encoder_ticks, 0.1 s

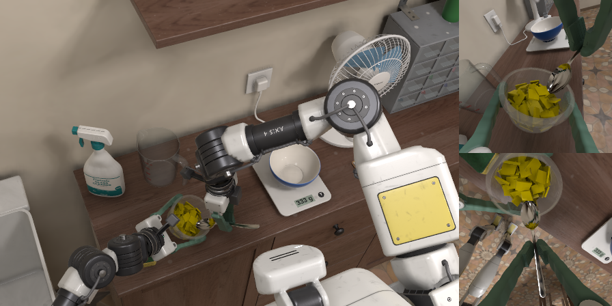R joints 146 4 -123 95 -65 29 -49, 530 -102 151, -12 -12 -99, 71 -70 0, 6. L joints 72 29 -55 105 -40 -22 -151, 607 -28 95, 40 -77 -50, -89 -18 -43, 107. Torso joints 405. Camera -59 254 1349, 52 -30 -80, -42 -91 7
3713,2097,653,3132,1305,2379,1494,6,2870,2377,1425,3241,1591,1792,325,107,405

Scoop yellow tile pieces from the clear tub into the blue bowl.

3712,2098,653,3134,1306,2377,1495,0,2871,2377,1424,3247,1590,1785,325,103,405
